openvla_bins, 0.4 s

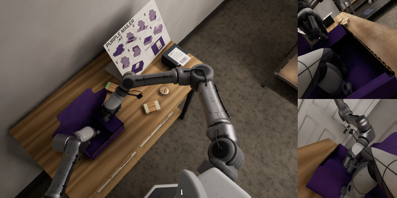R -199 98 1316, -25 64 72, -61 48 -63, 22, tips 15 21 122, 18 72 122, 7 47 77, -11 44 68. L -296 219 1331, -2 43 90, -66 67 -34, 12, tips 17 -30 119, 18 -70 120, 7 -47 79, -11 -44 70. Base. Camera 1303, 2 -43 -90

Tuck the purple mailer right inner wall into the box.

128 131 135 171 162 114 45 129 127 128 128 130 129 128 128 126 128 128 126 128 128 128 128 128 128 48 128 128 128 128 128 128 128 128 128 128 128 128 128 128 128
